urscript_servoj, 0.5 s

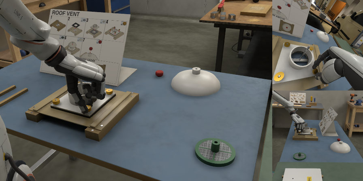R joints -32 -1 126 -60 58 80, 507 156 72, -3 1 -100, 82 -57 -3, 0, tips 8 51 176, 36 78 178, 10 63 99, -14 59 88, -31 57 79. Torso joints 416. Base. Camera -95 -347 526, 78 42 -47, 46 -89 -4
servoj([-0.5649, -0.0106, 2.1916, -1.0461, 1.0123, 1.3879])
rq_move(255)
set_thumb([0.008, 0.051, 0.176])
set_index([0.036, 0.078, 0.178])
set_middle([0.010, 0.063, 0.099])
set_ring([-0.014, 0.059, 0.088])
set_little([-0.031, 0.057, 0.079])
set_torso([0.416])
set_base([0.000, 0.000, 0.0000])

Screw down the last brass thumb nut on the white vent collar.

set_thumb([0.025, 0.059, 0.172])
set_index([0.027, 0.071, 0.174])
set_little([-0.030, 0.057, 0.079])
set_base([0.000, 0.000, 0.0001])
